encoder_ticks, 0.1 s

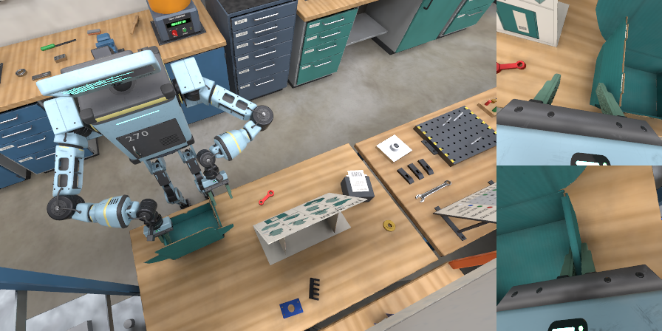R joints 73 29 -87 100 39 -77 75, 506 -105 41, 47 0 -88, 1 -100 1, 9. L joints 74 50 -86 130 27 -83 83, 447 196 124, 65 2 -76, 2 -100 -1, 68. Torso joints 509. Base. Camera 885 180 1151, -47 16 -87, 39 92 -4
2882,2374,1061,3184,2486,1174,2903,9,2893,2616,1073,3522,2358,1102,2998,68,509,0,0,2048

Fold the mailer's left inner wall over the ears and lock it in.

2881,2375,1057,3183,2482,1179,2898,0,2927,2540,1073,3473,2416,1061,2993,71,508,0,0,2048
